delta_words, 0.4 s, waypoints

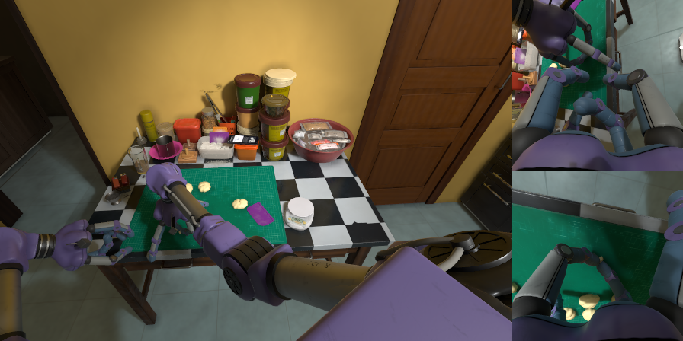R -277 762 548, 0 100 0, -86 0 51, 0, tips 0 -8 164, 136 0 165, 0 11 164, -141 0 162. L -416 671 435, 61 64 46, 60 0 -80, 36, tips 0 27 179, 35 0 179, 0 -28 179, 26 0 114. Camera 779, 0 65 76, 100 0 0

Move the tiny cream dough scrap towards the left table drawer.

R left 5 down 13 near 2 cw 1 tipleft 1t500503498i500500500m500495497r505500503 L right 0 open 1t500501501i500500500m500500500r500500500
